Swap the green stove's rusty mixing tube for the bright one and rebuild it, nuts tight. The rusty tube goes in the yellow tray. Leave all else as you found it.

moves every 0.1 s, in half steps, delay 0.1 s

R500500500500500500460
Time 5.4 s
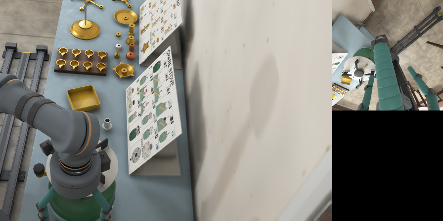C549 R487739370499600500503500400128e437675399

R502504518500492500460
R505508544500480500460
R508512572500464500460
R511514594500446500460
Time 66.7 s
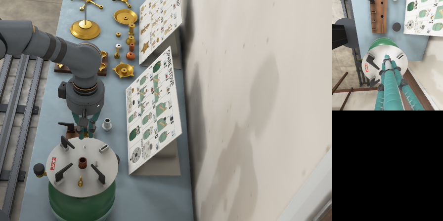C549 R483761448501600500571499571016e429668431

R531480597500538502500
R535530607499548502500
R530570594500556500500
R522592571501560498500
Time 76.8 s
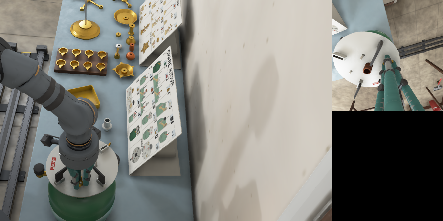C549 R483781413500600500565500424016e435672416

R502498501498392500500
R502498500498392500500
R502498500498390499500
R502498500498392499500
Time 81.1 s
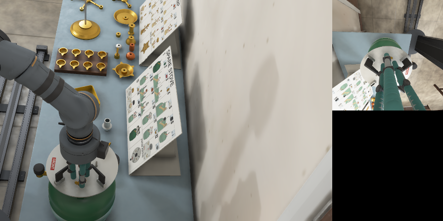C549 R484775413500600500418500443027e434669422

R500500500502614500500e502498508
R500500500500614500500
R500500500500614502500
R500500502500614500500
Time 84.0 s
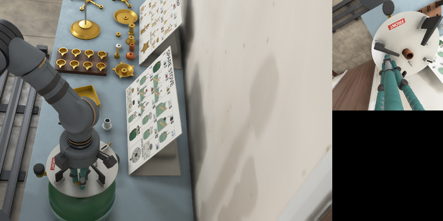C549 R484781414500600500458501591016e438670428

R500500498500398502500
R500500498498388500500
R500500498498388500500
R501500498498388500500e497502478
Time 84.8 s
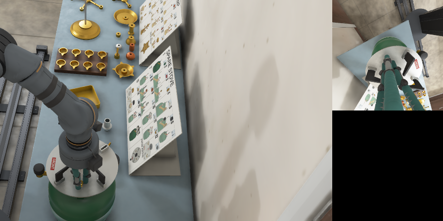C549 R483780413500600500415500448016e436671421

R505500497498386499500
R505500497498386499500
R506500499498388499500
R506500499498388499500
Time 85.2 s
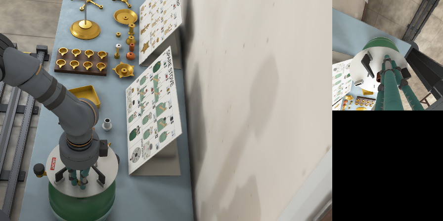C549 R483780413499600501485501401016e436671418

R506500499498386499500
R506498500497386497500
R506498500499386496500
R506498500500386498500
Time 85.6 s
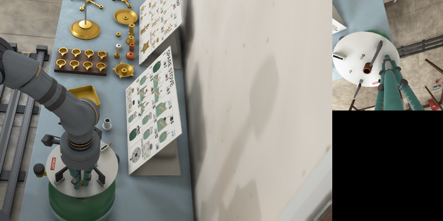C549 R484780413499600500566501425016e436672416

R505498503500386498500
R505498503499388496500
R505498503499388496500
R503498503500386498500
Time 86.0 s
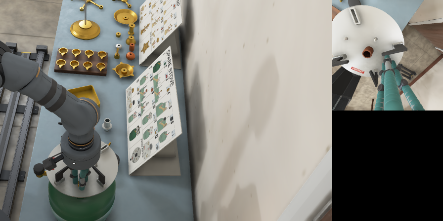C549 R484780413499600500600501501016e435673415

R503498503500388498500
R503498503500388498500
R500498502500412498500
R500498502500458498500
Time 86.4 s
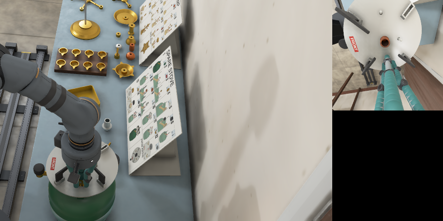C549 R484780413499600500569501572016e435673414

hold
hold
R500498502501500498511
hold
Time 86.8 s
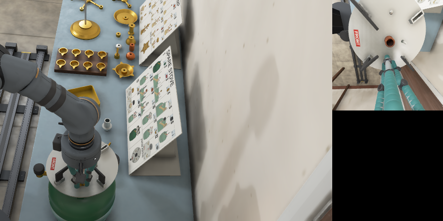C549 R484780413499600500566501575016e435673414

hold
R500500500500502500500
R500498498
R500480498
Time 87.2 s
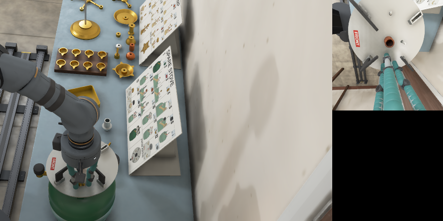C549 R484780414500600500566500575027e435673414

R497464497500508500500
R498474499500548500500
R500492500500592500500
R500502502500610502500
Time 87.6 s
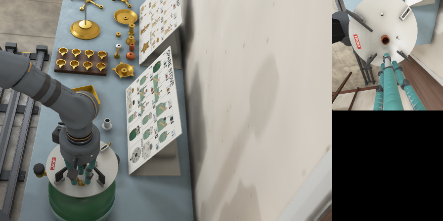C549 R484775413500600500589500546027e432671414

R500502500500614502500
R500500500502612500500
R500500500502612500500
R498500500500614500500
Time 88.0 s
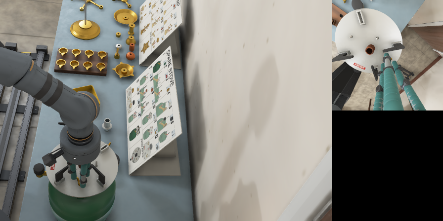C549 R484775413500600500593500462027e433671416

R500500500500614502500
R500500500500614500500
R500500500500612500500
R500500500500614500500
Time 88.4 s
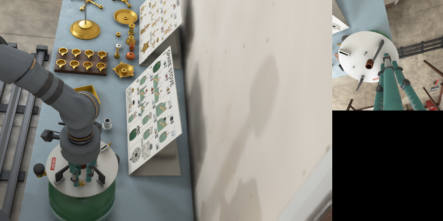C549 R484775413500600500530500405027e433670419

R500500500500612500500e501500504
R500500500500612500500
R500500500502614500500
R500500502502614500500
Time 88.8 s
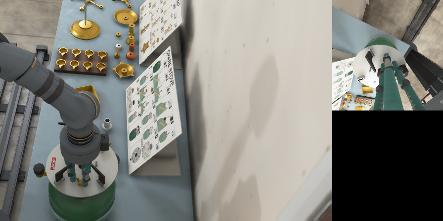C549 R484775413500600500446500416027e434670420

R500500502500612500500
R500500500500612500500
R500500498500612500500
R500500500500614500500
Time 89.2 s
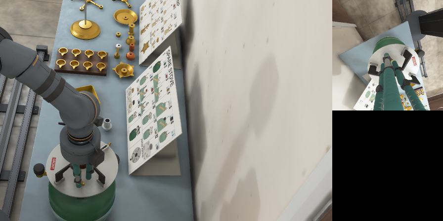C549 R484775413500600500401500487027e434669423

R500500502500612500500
R500500500500612500500
R500500500500614500500
R500500500500614500500
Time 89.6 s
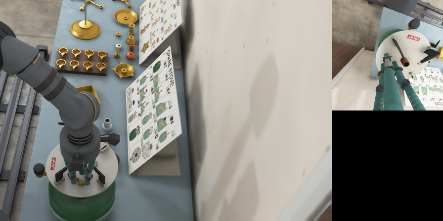C549 R484775413500600500426500568027e435669427

R500502500500604500500
R498520499500564500500
R498536499
R500526498500502500500
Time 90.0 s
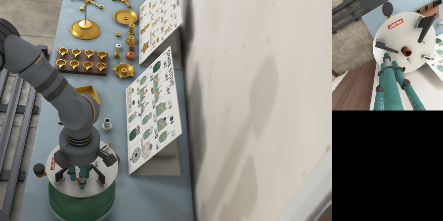C549 R484779413500600500468500595027e437670428

R500508498
hold
hold
R500500500500500500482
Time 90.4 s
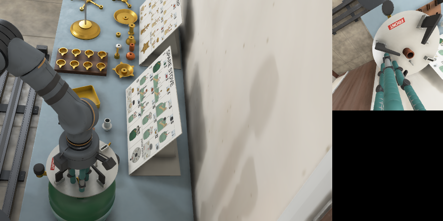C549 R483780413500600500468500595027e438671428

hold
hold
hold
hold
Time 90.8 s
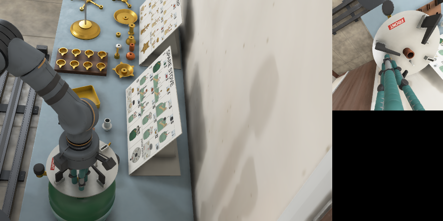C549 R484780413500600500468500595017e438671428

hold
hold
hold
R500500500498492500500
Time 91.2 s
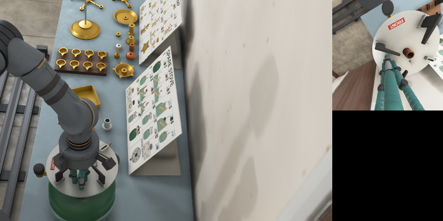C549 R484780413500600500468500595016e438671428

R502500500498452500500
R502500500498408500500
R502500500498390500500
R502500500498388500500
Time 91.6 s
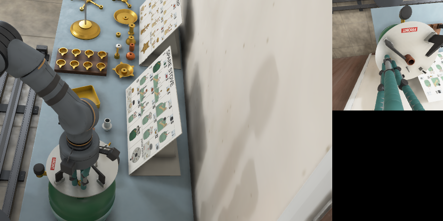C549 R484780413500600500422500562016e438670426

R502500500498388500500
R502500500498388499500
R502500500498386499500e496500483
R502500500498388499500
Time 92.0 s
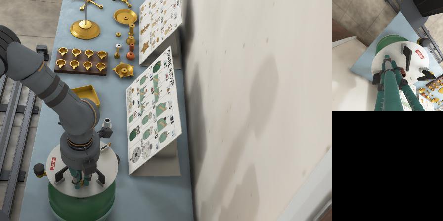C549 R484780413500600500402500480016e437671423

R502500500498388499500
R502500500498388499500
R502500500498386499500
R502500500498386499500
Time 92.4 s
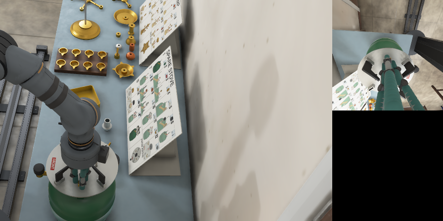C549 R484780413499600501452500412016e437671420

R502500500498388499500
R502500500497388497500
R502498500499386496500
R502498500500386498500
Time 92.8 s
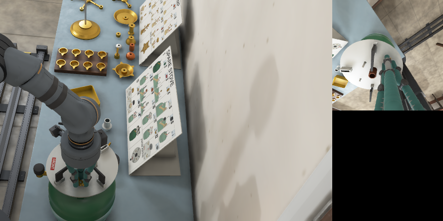C549 R484780414499600500536500407016e436671418

R502498500500388498500
R502498500500388498500
R502498500500388498500
R502498500500386498500
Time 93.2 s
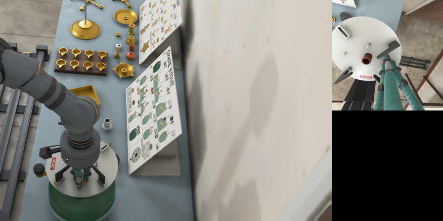C549 R483780414499600499594501467016e435672416

R504498499500388498500
R504498499500388498500
R504498499500386500500
R504498499500396500500
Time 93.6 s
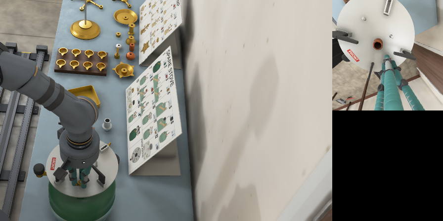C549 R483780413499600499586501551016e435673414

R504498499500436498500
R502498500500478498500
hold
hold
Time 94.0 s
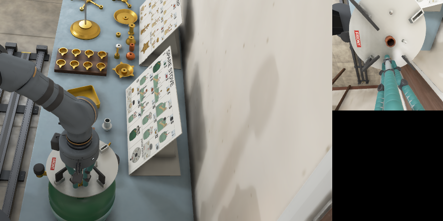C549 R483780413500600500568500574016e434673414

R502498501500500500511
hold
hold
R502500500500502500500
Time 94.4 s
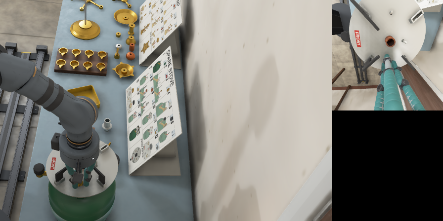C549 R484780413500600499567500574027e434673414

R500498500
R500480500
R502466500500508500500
R502474500500548500500
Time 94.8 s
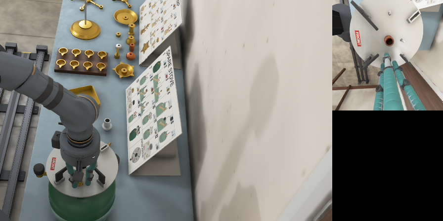C549 R484776413500600500570500572027e432672414

R500492500502592500500
R500500500502610500500
R500500500500614502500
R500500500500612502500
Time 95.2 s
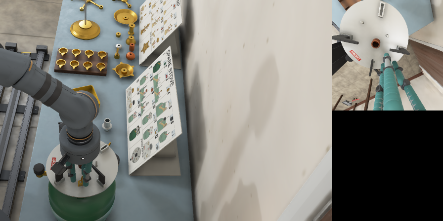C549 R484775413500600500600500502027e432671416

R500502500500612500500
R500500500500614500500
R500500500502614500500
R500500500502614500500
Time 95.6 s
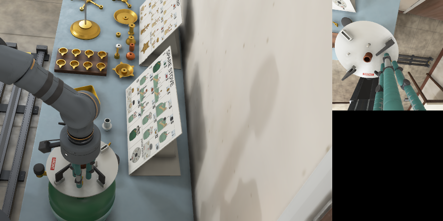C549 R484775413500600500566500425027e433670418

R498500500500612500500
R500500500500612500500
R500500500500612500500e503500505
R500500500500614502500
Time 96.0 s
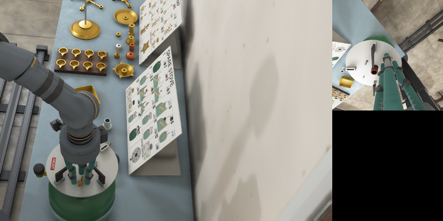C549 R484775413500600500485500401027e433670420

R500500500502612500500
R500500502500612500500
R500500502500614500500
R500500500500612500500
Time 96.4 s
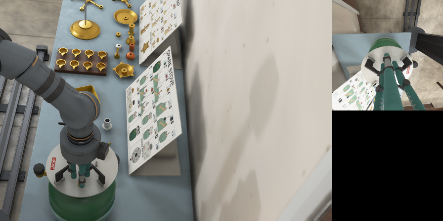C549 R484775413500600500415500448027e434669422

R500500498500614500500
R500500500500614500500
R500500502500612500500
R500500502500612500500
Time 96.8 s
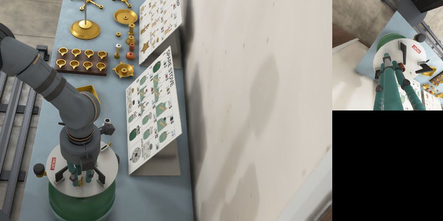C549 R484775413500600500405500532027e435669426

R500500500500614500500
R500500500500614500500
R500502500500604500500
R500520500500564500500
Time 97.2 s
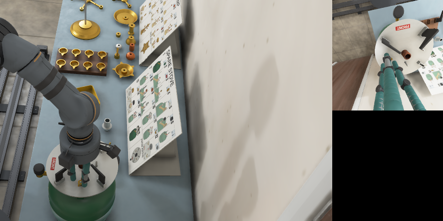C549 R484775413500600500462500592027e436669429

R502534500498522500500
R504526499
hold
R498500500
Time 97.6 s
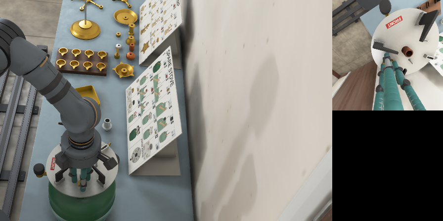C549 R485780413500600500471500596027e439671429

hold
R500500500500500500482
hold
hold
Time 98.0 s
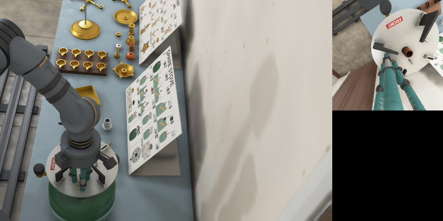C549 R484780413500600500471500596019e439671429

hold
hold
hold
hold
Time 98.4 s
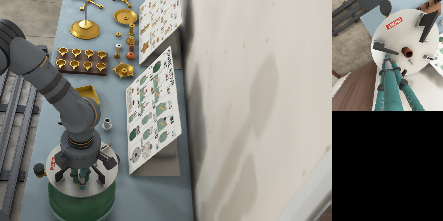C549 R484780413499600500471500596016e439671429

hold
R501500498500492498500
R502500500500450498500
R500500500500408498500
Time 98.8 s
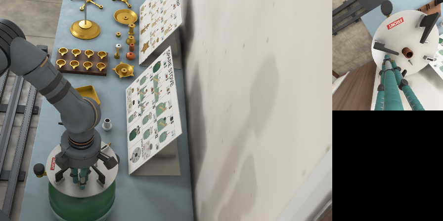C549 R484780413499600500464500593016e439671429

R500502500500390498500e493498479
R500502500500388498500
R500502500500386498500
R502502500500386498500
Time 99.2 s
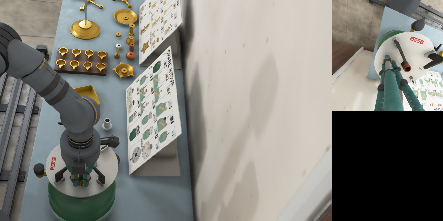C549 R484780414499600499403500525016e437670425

R502500500500386500500
R502500500500386500500
R502500500500388500500
R502500500502388500500
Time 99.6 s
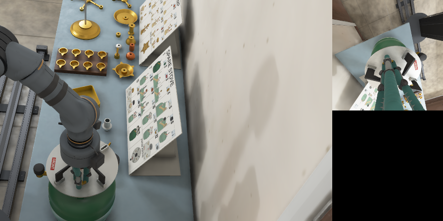C549 R483780414499600499413499451016e437670423

R502500500502386500500
R502500500500386500500
R502500500500386500500
R502500500500386500500
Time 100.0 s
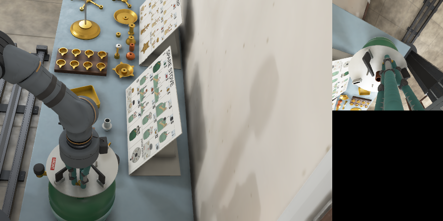C549 R483780413500600499492499400016e436671419

R502500500500386500500
R502500500500386500500
R502500500498386500500
R502500500498388500500
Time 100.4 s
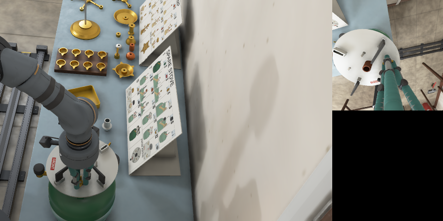C549 R483780413500600500563500423016e435671417

R502500500498386500500
R502500500498386500500
R502500500498388499500
R502500500498386499500
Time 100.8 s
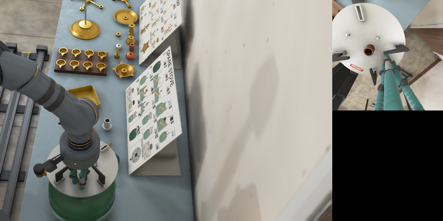C549 R484780413500600500600500509016e435672415

R502500500498386499500
R502500500498394499500
R500500500498434499500
hold
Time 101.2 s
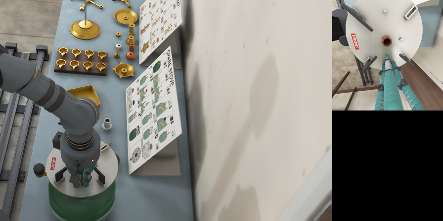C549 R484780413500600500569500573016e434673414

hold
R500500498500500500500
hold
hold
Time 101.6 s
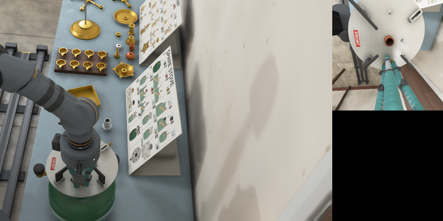C549 R484780413500600500568500573016e434673414

R500500498498500500511
hold
hold
hold
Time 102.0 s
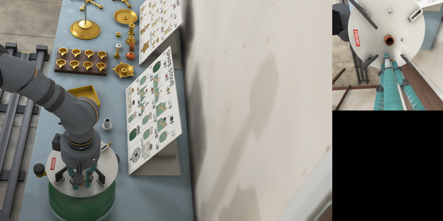C549 R484780413500600500568500573027e434673414

R500496502
R500480502
R499466502500508500500
R499474502502548500500
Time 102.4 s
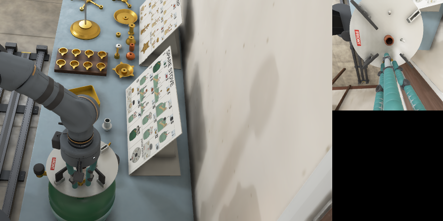C549 R484776413500600500570500572027e432672414

R500492502502592500500
R502500500500612500500
R502500500500612502500
R498500500500612502500
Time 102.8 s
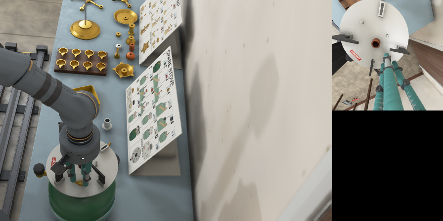C549 R484775413500600500600500502027e432671416

R498500500500614500500
R500500500500614500500
R500500502502612500500
R500500502502612500500
